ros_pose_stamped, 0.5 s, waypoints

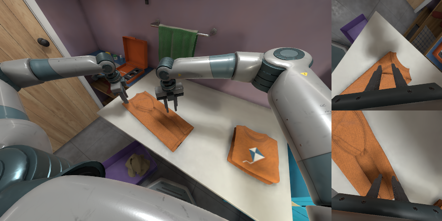R 531 121 88, 9 -10 -99, 43 -89 13, 36. L 534 424 76, 16 1 -99, 84 53 14, 36. Base. Head 18 50. Camera 128 27 573, 61 20 -77, 31 -95 0
right_pose: {position: {x: 0.5313, y: 0.1212, z: 0.0875}, orientation: {x: 0.972, y: 0.226, z: 0.032, w: 0.058}}
right_gripper: {position: 0.0357}
left_pose: {position: {x: 0.5343, y: 0.4240, z: 0.0757}, orientation: {x: 0.484, y: 0.871, z: 0.043, w: 0.067}}
left_gripper: {position: 0.0357}
base: {forward: 0.0000, left: 0.0000, turn_left: 0.000}
head: {pan: 0.313, tilt: 0.874}

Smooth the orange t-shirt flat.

right_pose: {position: {x: 0.5819, y: 0.1712, z: 0.1014}, orientation: {x: 1.000, y: 0.030, z: -0.003, w: 0.002}}
right_gripper: {position: 0.0387}
left_pose: {position: {x: 0.5430, y: 0.4528, z: 0.0823}, orientation: {x: 0.227, y: 0.974, z: 0.001, w: 0.000}}
left_gripper: {position: 0.0387}
base: {forward: 0.0001, left: 0.0000, turn_left: 0.000}
